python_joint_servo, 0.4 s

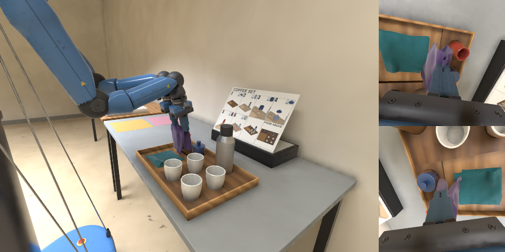R joints -6 17 91 -2 -95 -85, 587 -170 975, 24 0 -97, -97 -1 -24, 2. L joints -32 30 71 -7 -89 -58, 586 -69 975, 24 -1 -97, 97 0 24, 2. Torso joints 798. Base. Camera 168 -848 1233, 52 80 -30, 84 -54 2
right.servo_j([-0.102, 0.298, 1.596, -0.030, -1.650, -1.480])
right.gripper.move(0.002)
left.servo_j([-0.561, 0.526, 1.240, -0.125, -1.554, -1.019])
left.gripper.move(0.002)
torso.move(0.798)
base.move(0.000, 0.000, 0.000)

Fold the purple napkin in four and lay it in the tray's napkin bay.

right.gripper.move(0.000)
left.servo_j([-0.559, 0.527, 1.237, -0.125, -1.552, -1.020])
left.gripper.move(0.004)
